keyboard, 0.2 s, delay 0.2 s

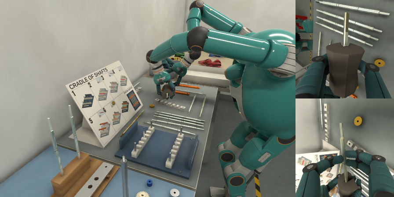R 119 428 1092, -61 79 5, 79 61 -9, 3, tips 0 -11 129, 12 9 130, -12 9 130. L 121 456 977, 39 92 -5, -91 40 10, 6, tips 0 13 145, 12 -11 146, -12 -10 147. Base. Camera 554, 0 43 90, 100 -1 0

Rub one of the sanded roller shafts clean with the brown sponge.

R> x3 L> s2 l1 x6 index 0 -1 1
